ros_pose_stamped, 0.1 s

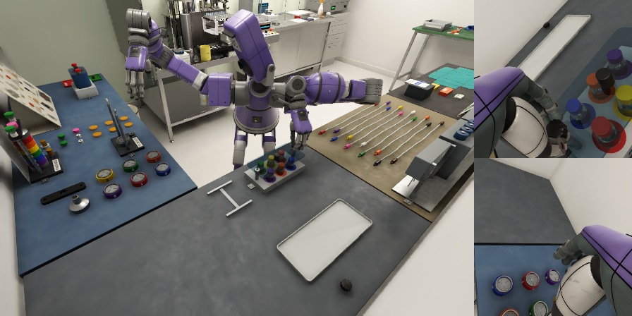R 402 -418 307, 0 0 -100, 100 0 0, 96, tips 15 -12 123, 21 106 124, 4 106 125, -13 107 122. L 418 145 104, -1 -1 -100, -94 -33 1, 20, tips 16 -30 124, 24 -65 125, 6 -65 125, -10 -42 56. Base. Camera 1198 -40 672, -77 -4 -64, -7 100 1
right_pose: {position: {x: 0.4023, y: -0.4175, z: 0.3071}, orientation: {x: -0.707, y: -0.707, z: 0.000, w: 0.000}}
right_gripper: {position: 0.0960}
right_thumb: {thumb_x: 0.0149, thumb_y: -0.0120, thumb_z: 0.1231}
right_index: {index_x: 0.0211, index_y: 0.1057, index_z: 0.1242}
right_middle: {middle_x: 0.0039, middle_y: 0.1063, middle_z: 0.1253}
right_ring: {ring_x: -0.0126, ring_y: 0.1067, ring_z: 0.1216}
left_pose: {position: {x: 0.4182, y: 0.1450, z: 0.1041}, orientation: {x: 0.816, y: -0.578, z: -0.001, w: 0.005}}
left_gripper: {position: 0.0200}
left_thumb: {thumb_x: 0.0161, thumb_y: -0.0298, thumb_z: 0.1240}
left_index: {index_x: 0.0240, index_y: -0.0651, index_z: 0.1253}
left_middle: {middle_x: 0.0063, middle_y: -0.0645, middle_z: 0.1251}
left_ring: {ring_x: -0.0099, ring_y: -0.0423, ring_z: 0.0560}
base: {forward: 0.0000, left: 0.0000, turn_left: 0.000}

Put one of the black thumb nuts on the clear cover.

right_pose: {position: {x: 0.4022, y: -0.4179, z: 0.3070}, orientation: {x: -0.707, y: -0.707, z: 0.000, w: 0.000}}
left_pose: {position: {x: 0.4182, y: 0.1451, z: 0.1031}, orientation: {x: 0.649, y: -0.761, z: -0.003, w: 0.004}}
left_gripper: {position: 0.0053}
left_thumb: {thumb_x: 0.0166, thumb_y: -0.0466, thumb_z: 0.1186}
left_index: {index_x: 0.0222, index_y: -0.0562, index_z: 0.1224}
left_middle: {middle_x: 0.0061, middle_y: -0.0558, middle_z: 0.1216}
left_ring: {ring_x: -0.0099, ring_y: -0.0431, ring_z: 0.0561}
base: {forward: 0.0000, left: -0.0001, turn_left: 0.000}
